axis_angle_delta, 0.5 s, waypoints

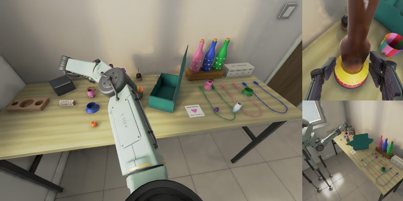R 804 408 95, 57 -49 -66, -61 -79 6, 68. Base. Camera 236 20 546, 70 17 -69, 24 -97 0

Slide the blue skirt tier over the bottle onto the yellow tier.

position: -7.3 3.6 4.8; rotation: -0.21 -0.43 0.88 2.1
base: 0.0 0.0 0.0
